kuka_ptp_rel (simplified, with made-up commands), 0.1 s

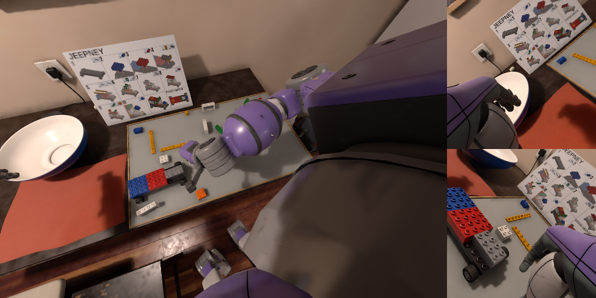R joints 69 50 -92 137 7 -84 86, 345 -100 94, 1 0 -100, 99 10 1, 26, tips 15 18 124, 15 75 125, 6 43 74, -10 40 66. L joints 99 74 -84 102 86 -46 -2, 515 309 222, 0 0 -100, -87 50 0, 96, tips 15 12 123, 21 -106 124, 4 -106 125, -13 -107 122. Torso joints 461. Base. Head -41 61. Camera 122 -43 579, 37 -32 -87, -66 -75 0

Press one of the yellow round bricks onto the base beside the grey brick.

R: PTP_REL {A1 0.94, A2 4.01, A3 -1.24, A4 0.44, A5 0.29, A6 5.97, A7 -3.18}
R: GRIP(18.4)
R: SET_thumb({thumb_x 0.1, thumb_y -2.4, thumb_z 0.0})
R: SET_index({index_x 0.3, index_y 1.2, index_z 0.0})
